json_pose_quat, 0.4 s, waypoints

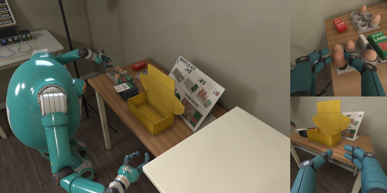R 306 -532 111, 81 57 -12, 58 -81 9, 28, tips 0 -23 145, 12 22 147, -12 22 147. L 456 342 103, 78 7 -62, -9 -97 -22, 33, tips 0 23 146, 12 -31 147, -12 -23 147. Base. Camera 67 -1056 916, 35 70 -62, 89 -45 0
{"right": {"position": [0.306, -0.532, 0.111], "rotation": [0.172, -0.703, -0.259, -0.640], "gripper": 0.028, "thumb": [0.000, -0.023, 0.145], "index": [0.012, 0.022, 0.147], "middle": [-0.012, 0.022, 0.147]}, "left": {"position": [0.456, 0.342, 0.103], "rotation": [0.082, -0.897, 0.088, -0.425], "gripper": 0.033, "thumb": [0.000, 0.023, 0.146], "index": [0.012, -0.031, 0.147], "middle": [-0.012, -0.023, 0.147]}, "base": [0.000, 0.000, 0.000]}

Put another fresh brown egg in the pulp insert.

{"right": {"thumb": [0.000, -0.023, 0.146]}, "left": {"position": [0.456, 0.342, 0.068], "rotation": [0.082, -0.897, 0.088, -0.426], "gripper": 0.018, "thumb": [0.000, 0.015, 0.144], "middle": [-0.012, -0.008, 0.142]}}
